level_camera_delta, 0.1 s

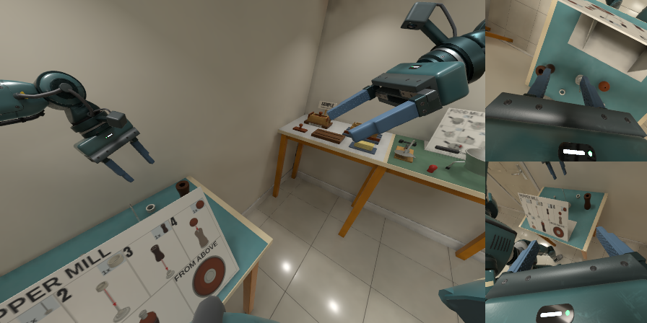R 183 103 280, -79 61 9, 17 7 98, 110. L -277 259 347, 33 94 9, -47 25 -84, 58. Base. Camera 579, 0 56 83, 100 0 0

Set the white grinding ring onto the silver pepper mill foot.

R500500500 L481524516499483492500 B500500500
